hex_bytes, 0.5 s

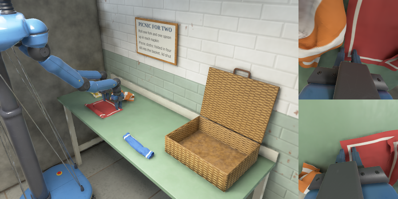R -277 939 1644, 0 100 0, -75 0 -66, 25. L -407 939 1801, 0 100 1, -75 0 -66, 25. Base. Camera 1772, -1 47 88, 100 3 0

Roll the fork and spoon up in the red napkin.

80083A815800800800D1F7FB83480080B8047FED20800800800
